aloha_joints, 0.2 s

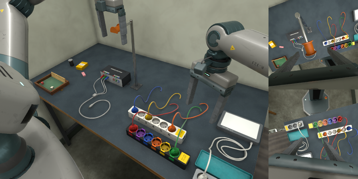R joints 115 30 -97 101 -63 92 -96, 547 -117 1038, -9 2 -100, 24 97 0, 95. L joints 145 44 -123 90 126 -98 38, 558 337 1182, 1 0 -100, 0 -100 0, 128. Torso joints 601. Camera 113 -271 1490, 51 58 -64, 71 -70 -7
[2.527, 0.767, -2.155, 1.577, 2.201, -1.714, 0.656, 1.00, 2.012, 0.531, -1.699, 1.770, -1.095, 1.603, -1.681, 0.74, 0.601]

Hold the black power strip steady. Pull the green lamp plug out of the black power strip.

[2.600, 0.840, -2.126, 1.830, 2.232, -1.670, 0.740, 1.00, 1.932, 0.584, -1.758, 1.927, -1.084, 1.435, -1.353, 0.74, 0.602]
